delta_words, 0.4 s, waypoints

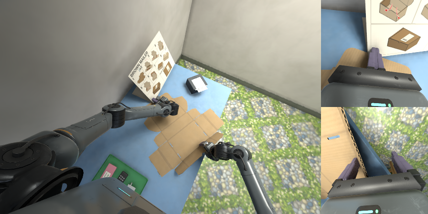R 306 861 26, -3 100 6, 59 7 -80, 94. L -49 840 386, -61 56 56, 67 -1 74, 0. Base. Camera 1673, 0 93 36, 100 0 0

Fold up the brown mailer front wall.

R right 8 down 11 near 27 tipnear 4 cw 1 tipright 3 L left 6 down 6 away 1 tipaway 0 open 1 B500500500
